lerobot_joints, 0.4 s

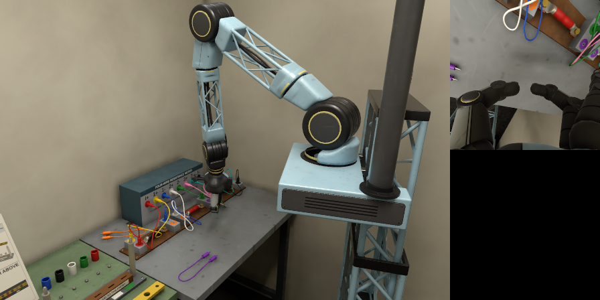R joints 16 52 -9 129 32 -9 31, 479 -251 125, 3 -23 -97, 10 -97 23, 19, tips 0 -22 157, 30 124 157, 0 20 160, -30 124 157. Torso joints 741. Base. Camera 78 1042 832, 26 -91 -32, -96 -28 1
{"j1.pos": 16.5, "j2.pos": 52.3, "j3.pos": -8.7, "j4.pos": 129.3, "j5.pos": 32.1, "j6.pos": -8.9, "j7.pos": 30.7, "grip.pos": 12, "thumb_x.pos": 0.0, "thumb_y.pos": -22.0, "thumb_z.pos": 157.5, "index_x.pos": 30.3, "index_y.pos": 124.2, "index_z.pos": 157.2, "middle_x.pos": 0.0, "middle_y.pos": 20.3, "middle_z.pos": 159.7, "ring_x.pos": -30.3, "ring_y.pos": 124.4, "ring_z.pos": 156.9, "t1.pos": 741.3, "forward.pos": 0.0, "left.pos": 0.0, "turn_left.pos": 0.0}

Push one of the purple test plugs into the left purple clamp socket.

{"j1.pos": 7.7, "j2.pos": 53.5, "j3.pos": -7.5, "j4.pos": 131.7, "j5.pos": 19.7, "j6.pos": -8.1, "j7.pos": 17.9, "grip.pos": 13, "thumb_x.pos": 0.0, "thumb_y.pos": -21.9, "thumb_z.pos": 157.5, "index_x.pos": 30.3, "index_y.pos": 124.4, "index_z.pos": 157.0, "middle_x.pos": 0.0, "middle_y.pos": 20.7, "middle_z.pos": 159.9, "ring_x.pos": -30.3, "ring_y.pos": 124.7, "ring_z.pos": 157.3, "t1.pos": 741.3, "forward.pos": 0.0, "left.pos": 0.0, "turn_left.pos": 0.0}
